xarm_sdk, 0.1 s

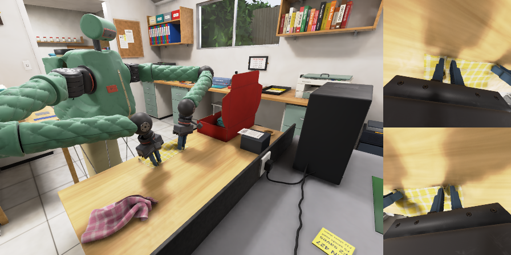R 591 -282 18, 9 23 -97, -24 -94 -24, 16. L 636 -120 17, -8 -22 -97, -24 -94 24, 16. Base. Camera 1003 -838 468, -36 85 -39, 92 38 -2
right.set_servo_cartesian([591.0, -282.2, 17.9, -165.9, -1.8, -14.7])
right.set_gripper_position(122)
left.set_servo_cartesian([635.5, -120.5, 17.3, 166.2, 1.5, -14.6])
left.set_gripper_position(122)
base.move(0.0, 0.0, 0.0)

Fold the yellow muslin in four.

right.set_servo_cartesian([589.8, -286.7, 16.4, -166.1, -1.9, -14.6])
right.set_gripper_position(123)
left.set_servo_cartesian([637.8, -112.4, 15.9, 166.3, 1.4, -14.5])
left.set_gripper_position(125)
